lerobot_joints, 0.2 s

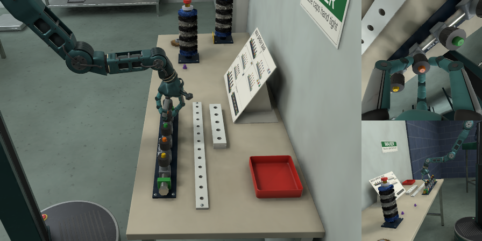R joints 15 26 65 6 -63 168, 527 -117 109, -21 2 -98, -97 8 21, 37, tips 0 -29 152, 22 13 152, -22 13 152. Torso joints 839. Base. Camera 143 -1209 895, 31 75 -58, 92 -40 -3
{"j1.pos": 15.1, "j2.pos": 25.9, "j3.pos": 64.8, "j4.pos": 5.6, "j5.pos": -63.5, "j6.pos": 168.1, "grip.pos": 25, "thumb_x.pos": 0.0, "thumb_y.pos": -29.2, "thumb_z.pos": 151.7, "index_x.pos": 21.8, "index_y.pos": 12.6, "index_z.pos": 152.1, "middle_x.pos": -22.0, "middle_y.pos": 12.7, "middle_z.pos": 152.1, "t1.pos": 838.8, "forward.pos": 0.0, "left.pos": 0.0, "turn_left.pos": 0.0}

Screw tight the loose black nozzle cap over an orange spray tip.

{"j1.pos": 15.5, "j2.pos": 26.0, "j3.pos": 64.9, "j4.pos": 9.0, "j5.pos": -64.5, "j6.pos": 160.5, "grip.pos": 27, "thumb_x.pos": 0.0, "thumb_y.pos": -30.8, "thumb_z.pos": 151.7, "index_x.pos": 22.8, "index_y.pos": 13.6, "index_z.pos": 152.1, "middle_x.pos": -24.0, "middle_y.pos": 13.7, "middle_z.pos": 152.2, "t1.pos": 838.7, "forward.pos": 0.2, "left.pos": 0.0, "turn_left.pos": 0.0}
